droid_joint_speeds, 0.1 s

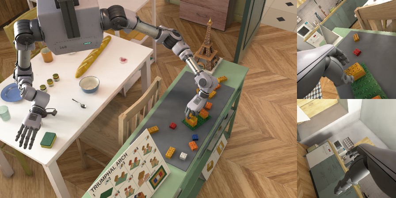R joints -17 17 137 152 53 -161, 454 -291 1104, 54 -45 -71, 79 -1 61, 96, tips 15 -12 123, 26 105 124, 5 106 125, -16 106 122, -40 102 103. L joints -10 57 71 101 -70 -95, 307 566 889, -1 0 -100, -44 90 1, 43, tips 15 -17 124, 23 -74 126, 5 -75 125, -12 -41 60, -27 -39 55. Torso joints 604. Base. Camera 1492 52 2356, -67 15 -72, 24 97 -3

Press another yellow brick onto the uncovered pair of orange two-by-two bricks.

[0.00, 0.01, 0.00, 0.00, 0.00, 0.01, 0.00, 0.000, 0.000, 0.000, 0.000, 0.000, 0.000, 0.000, 0.000, 0.000, 0.000, 0.000, 0.000, 0.000, 0.000, 0.000, -0.02, 0.01, 0.02, 0.02, 0.02, 0.00, 0.54, 0.000, 0.000, 0.000, 0.000, 0.000, 0.000, 0.000, 0.000, 0.000, 0.001, -0.005, 0.009, 0.000, 0.000, 0.000, 0.000, 0.000, 0.000, 0.00]
